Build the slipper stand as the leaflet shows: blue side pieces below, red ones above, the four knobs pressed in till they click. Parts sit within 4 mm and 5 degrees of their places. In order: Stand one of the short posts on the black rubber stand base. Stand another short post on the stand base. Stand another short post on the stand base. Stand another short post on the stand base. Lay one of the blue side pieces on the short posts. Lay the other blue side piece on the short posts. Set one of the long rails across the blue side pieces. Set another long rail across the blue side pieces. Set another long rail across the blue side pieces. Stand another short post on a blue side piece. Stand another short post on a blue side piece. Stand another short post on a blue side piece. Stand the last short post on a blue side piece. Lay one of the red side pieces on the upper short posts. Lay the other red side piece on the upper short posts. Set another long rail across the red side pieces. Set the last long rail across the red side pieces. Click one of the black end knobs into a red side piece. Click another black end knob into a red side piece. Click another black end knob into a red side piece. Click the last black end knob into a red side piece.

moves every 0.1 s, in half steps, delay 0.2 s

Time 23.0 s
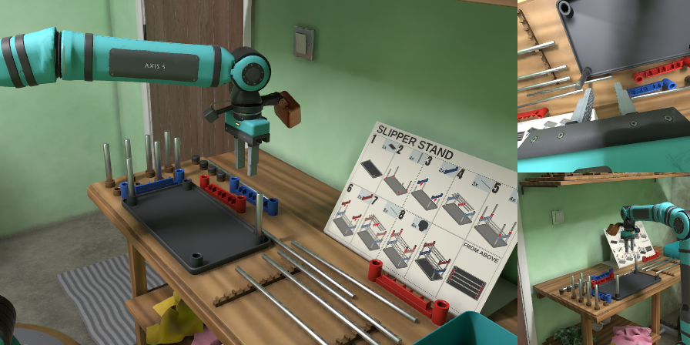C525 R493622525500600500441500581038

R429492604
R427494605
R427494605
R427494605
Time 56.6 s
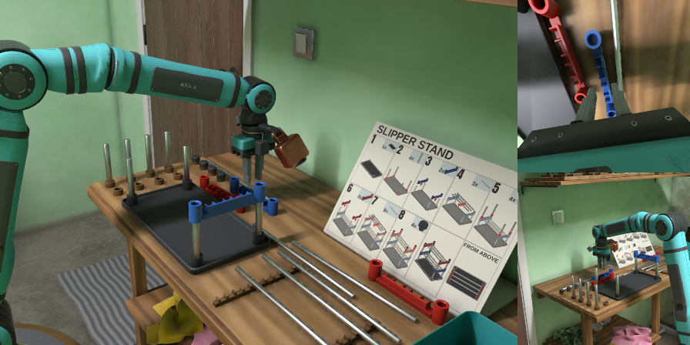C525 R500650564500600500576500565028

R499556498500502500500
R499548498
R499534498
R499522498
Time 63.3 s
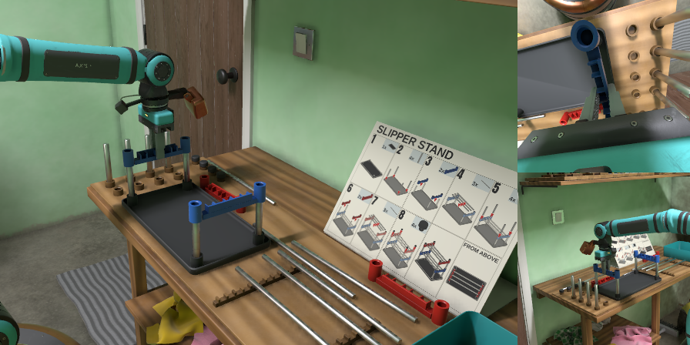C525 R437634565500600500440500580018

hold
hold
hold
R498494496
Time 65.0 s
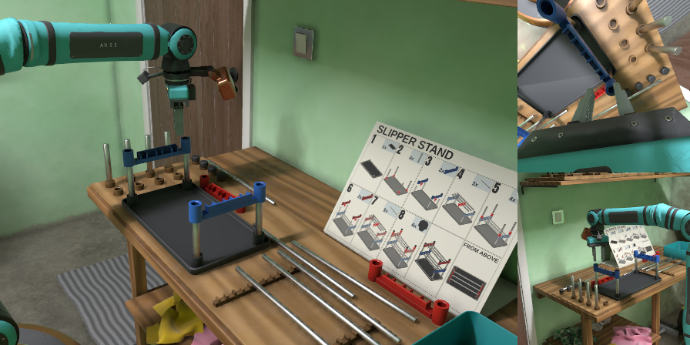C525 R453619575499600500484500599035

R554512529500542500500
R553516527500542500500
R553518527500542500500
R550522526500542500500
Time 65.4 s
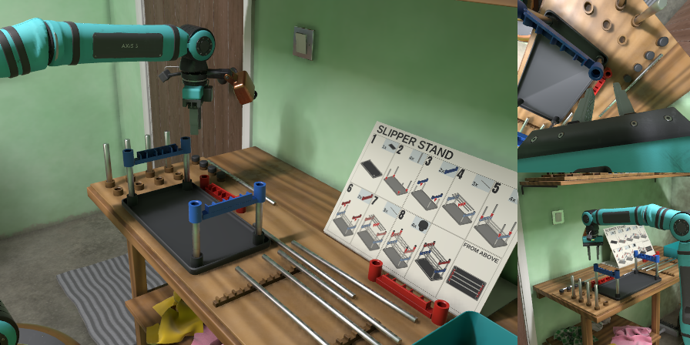C525 R463622581499600500512500599035

R550524526499542498500
R550526525499542498500
R550526525499542498500
R550530525500542500500
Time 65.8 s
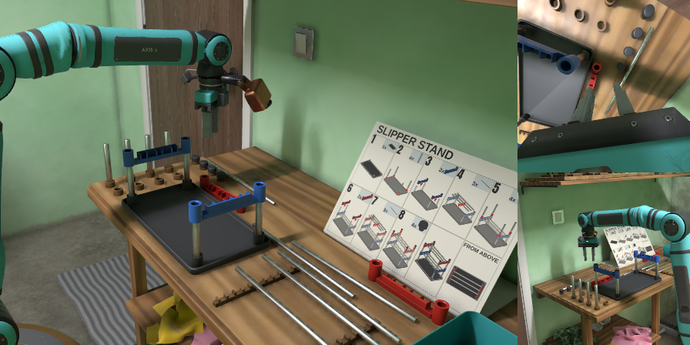C525 R473626586499600500538500592035

R547534523500542500500
R546538522502542499500
R541542520502542499500
R535544516499538498500
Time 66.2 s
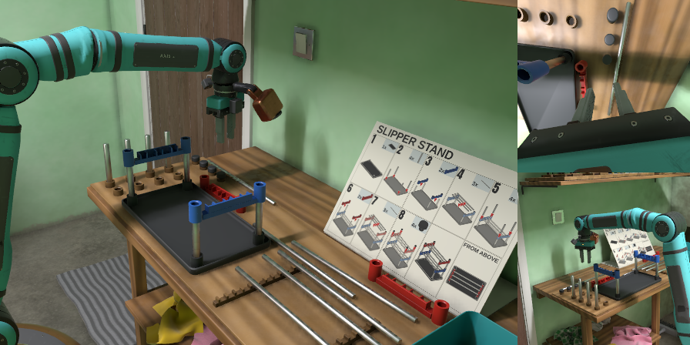C525 R482632591499600500562501579035

R526542511499530498500
R515534504500522500500
R506524499502514499500
hold
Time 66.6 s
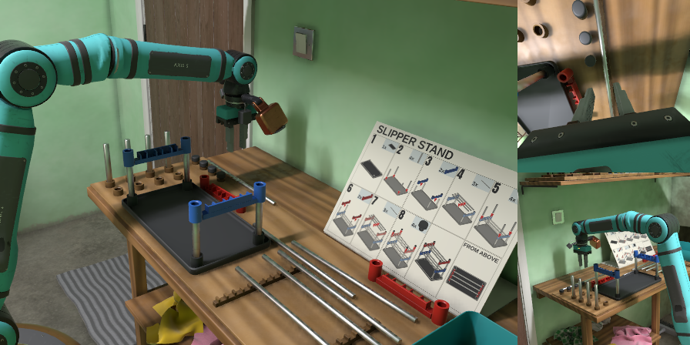C525 R489641594500600500578500563035

hold
R499498498
hold
hold
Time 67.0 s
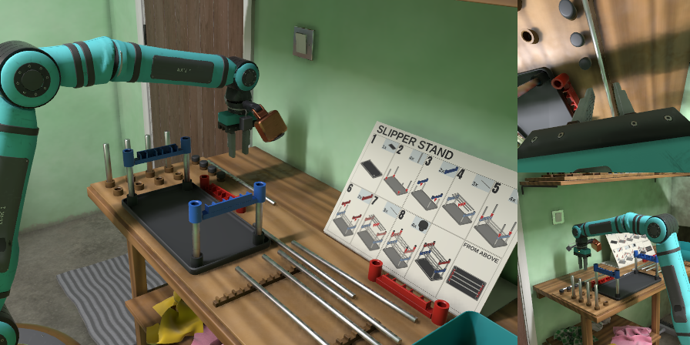C525 R489643594500600501581500559035

R499510498
R499528498
R497558499498500501500
R497578499
R497582499
R499570498
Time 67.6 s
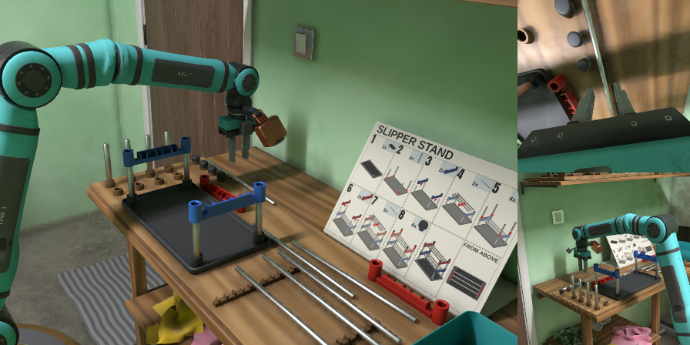C525 R489651594500600500581500559035

R499548498
R499530498
R499512498
hold
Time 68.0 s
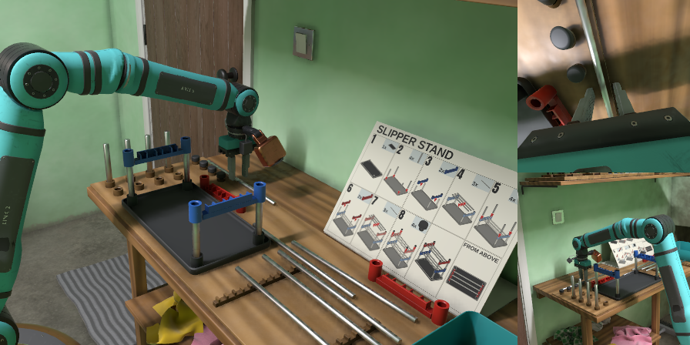C525 R489663594499600500581501559035

hold
R499498498500500500466
hold
hold
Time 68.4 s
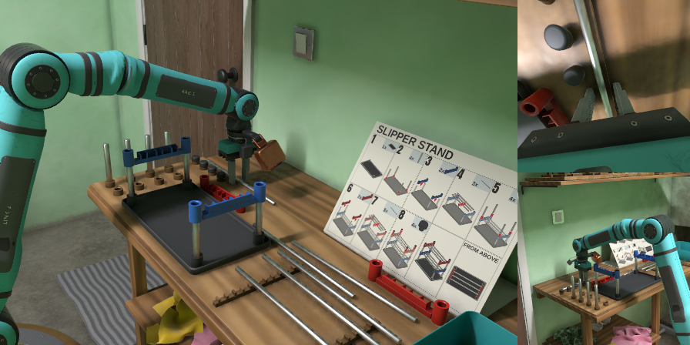C525 R489664594500600500581501559034

hold
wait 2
R497482499
R498464494
R494432481502500499500
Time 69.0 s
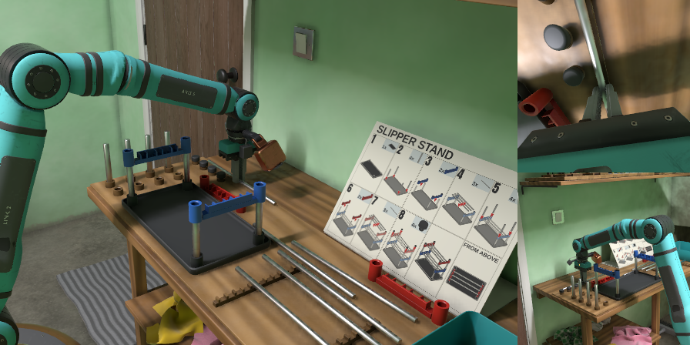C525 R489664594499600500581501559011

R491408465503500501500
R485394444504502500500
R479396426505502502500
R474400413
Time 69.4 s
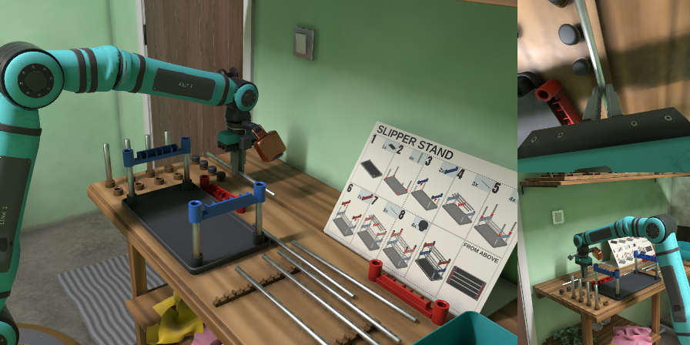C525 R488652590499600501581500559011

R472406408503502503500
R470412404
R468418399
R465426393
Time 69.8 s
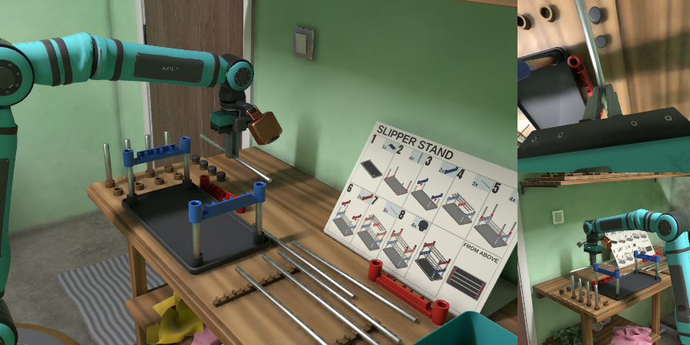C525 R484634575498600504582499558011

R463436388497498499500
R461454384497498497500
R460472386495498498500
R465500402495498498500
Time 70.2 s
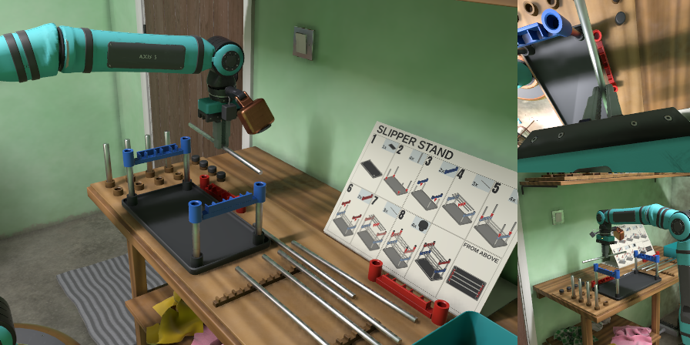C525 R478622556498600504581499558011

R472522425495498498500
R484532457
R493528479
R498516494
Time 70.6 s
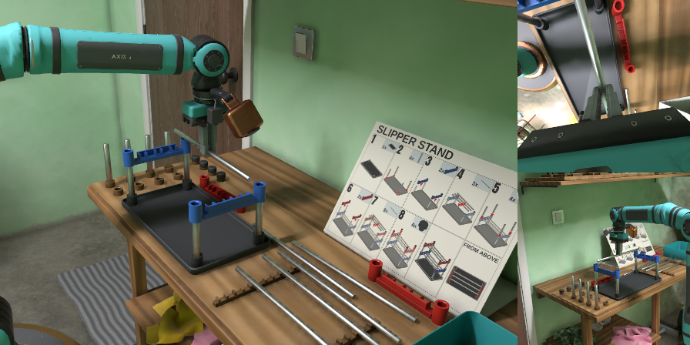C525 R472622539500600501581499559011

hold
hold
hold
hold
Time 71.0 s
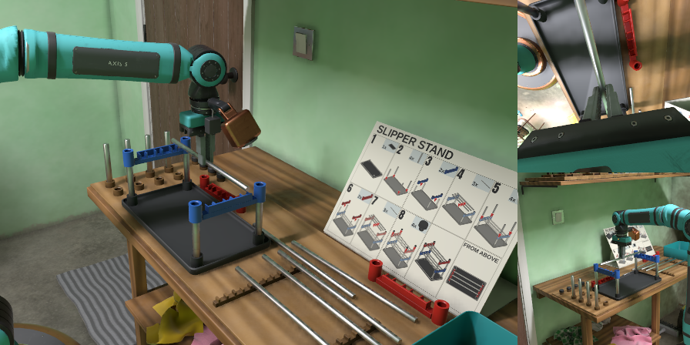C525 R472625538500600501581500559011

hold
hold
R498500501
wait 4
R496500500
R496504500
R496508500
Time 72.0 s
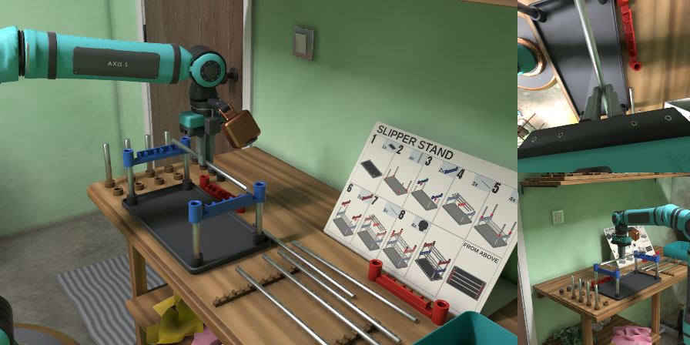C525 R471626538500600501581500559011

R498510501
R498510501
R497510499
R497510499
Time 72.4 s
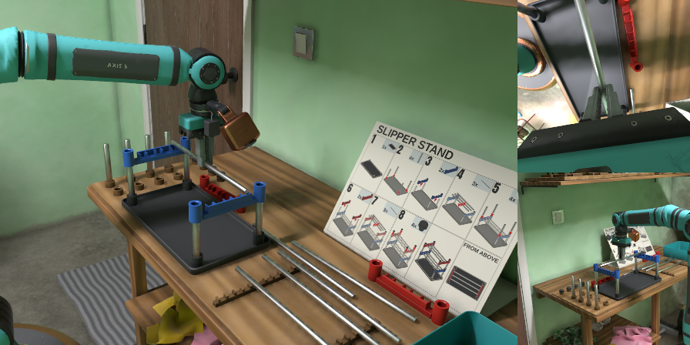C525 R471628538500600501581500559011

R497510499
R499510498
R499510498
hold
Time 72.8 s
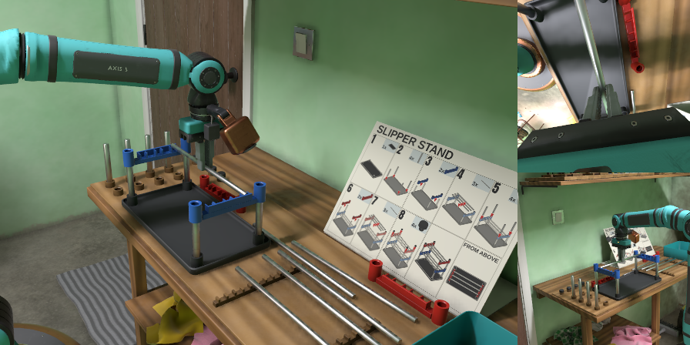C525 R471630538500600501581500559011

R497502499
R497500499500498500500
hold
hold
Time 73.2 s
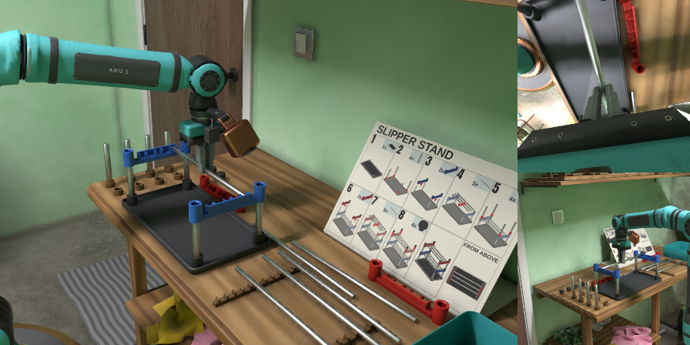C525 R471631538500600500581500559011

R498498501500500500523
hold
hold
hold
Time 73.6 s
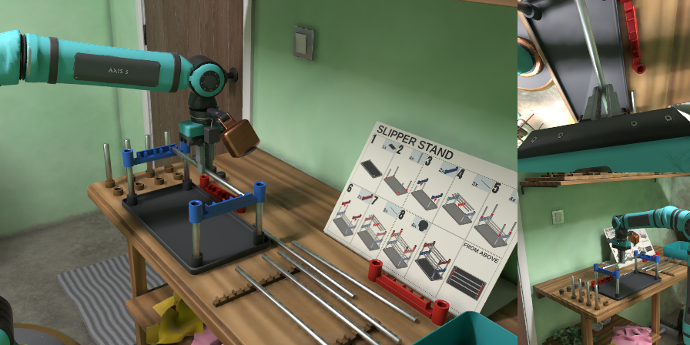C525 R471631538500600500580500560023

R499496498
R499484498
R500470496
R513458484
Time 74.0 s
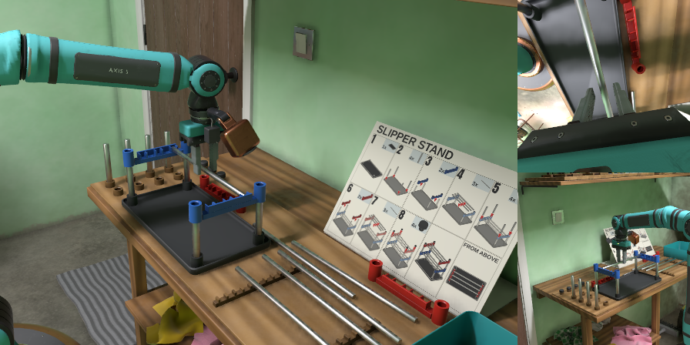C525 R471631538500600500580500560034

R532454467498498501486
R555458446
R574466429496496502500
R583472419
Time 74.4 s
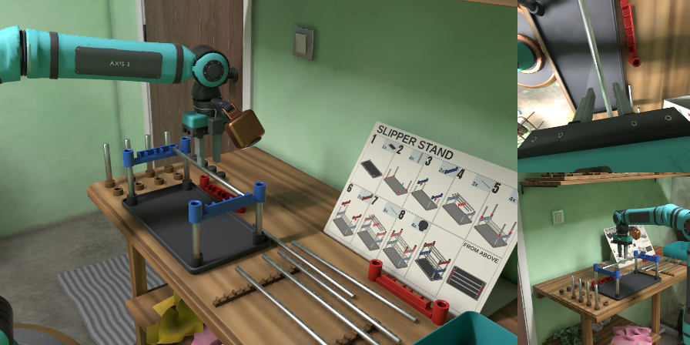C525 R476623533500600500580501560020

R588478417496496502500
R591484418
R594492421
R595500422
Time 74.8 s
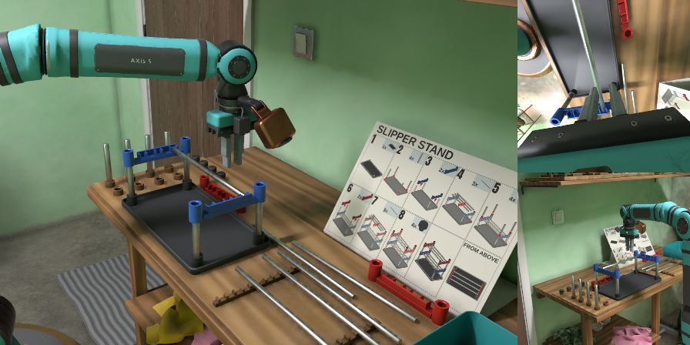C525 R493619518498600498578502562020

R595510427
R595524431500502500500
R593540439500504500500
R585562449501504497500
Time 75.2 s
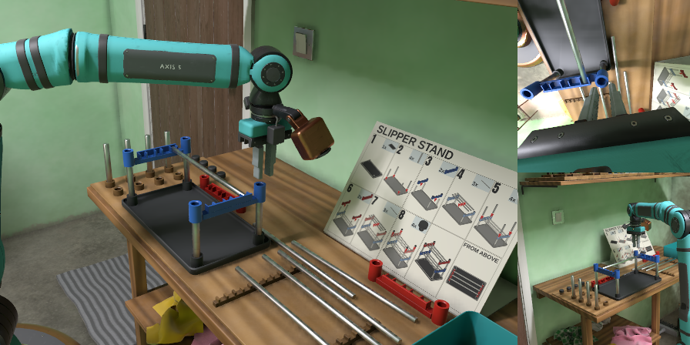C525 R510621505498600498579503562020

R572576461501504497500
R551582476501504497500
R533578486501502497500
R515560494501502497500
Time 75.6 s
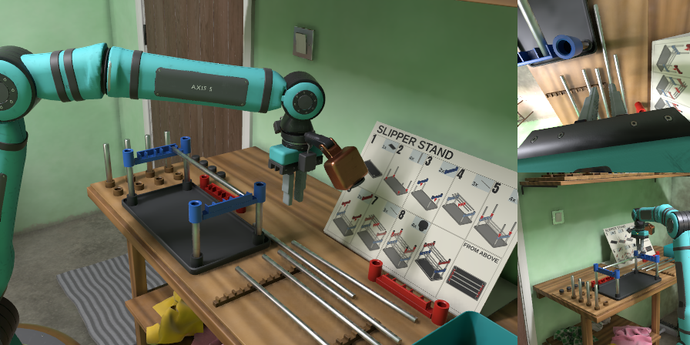C525 R525634497498600499580502560020

R504538498
R498518501501500497500
hold
hold
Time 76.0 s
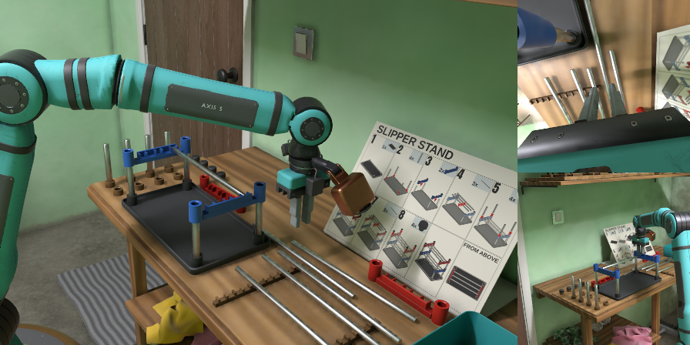C525 R527643496499600500581501559020

hold
hold
hold
R499496503
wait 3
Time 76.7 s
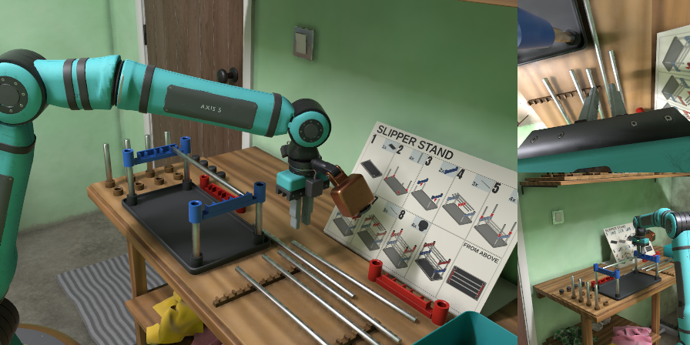C525 R527643496500600500580500560020

R498512501
R498530501
R498560501
R500578500
R500582500
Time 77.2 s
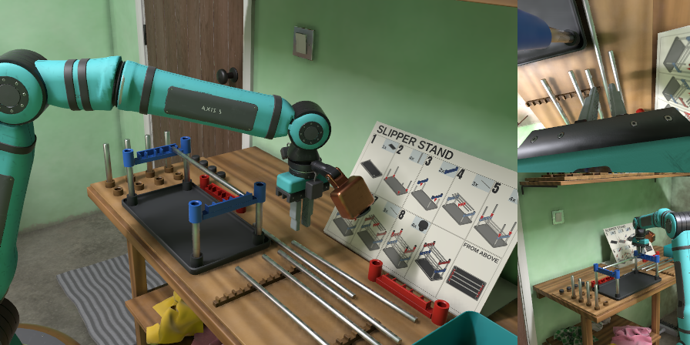C525 R527647496500600500580500560020

R497572499
R497552499
R498530501
R498514501
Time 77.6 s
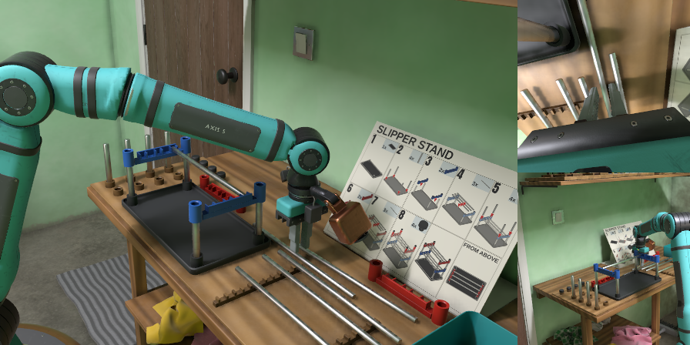C525 R527661496499600500580500560020

hold
hold
R498496501500502500480
hold
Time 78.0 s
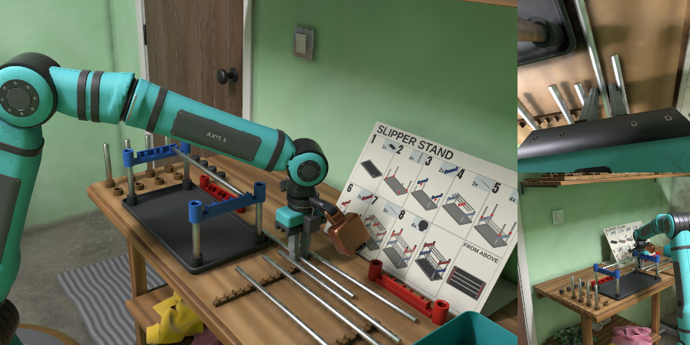C525 R527665496500600500580500560020

hold
hold
hold
hold
hold
